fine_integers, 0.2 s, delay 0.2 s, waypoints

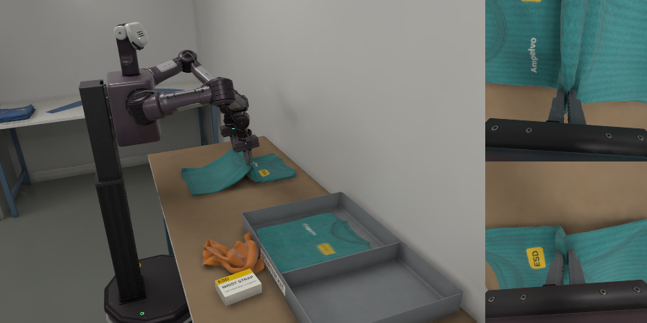R 513 -111 910, 11 0 -99, -99 -1 -11, 7. L 513 104 911, 12 0 -99, -99 0 -12, 5. Base. Camera 12 -1690 1645, 26 88 -40, 95 -31 -5
51326,-11147,91009,-21716,21596,-1195,713,51252,10429,91053,-21671,21591,-1297,497,0,0,0

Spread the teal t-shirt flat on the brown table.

54543,-11120,94973,-21694,21564,-1239,604,54429,10435,95123,-21632,21556,-1340,0,28,15,-1
